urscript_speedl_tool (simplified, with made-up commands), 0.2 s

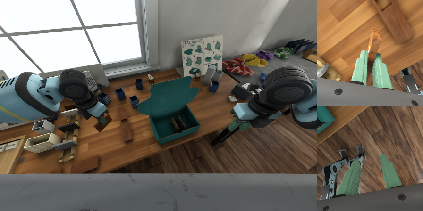R 307 373 200, 1 100 -1, 100 -1 0, 34. L -258 415 257, 0 100 0, 88 0 -48, 10. Base. Head 0 50. Camera 1359, 0 77 64, 100 0 0

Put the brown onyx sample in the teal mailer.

right: speedl(in_tool([0.000, 0.000, 0.000, 0.00, 0.00, 0.00]), a=5)
right: rq_move(176)
left: speedl(in_tool([0.061, 0.217, -0.002, 0.02, -0.01, -0.61]), a=5)
left: rq_move(255)
set_base([0.000, 0.000, 0.00])
set_head([0.00, 0.00])
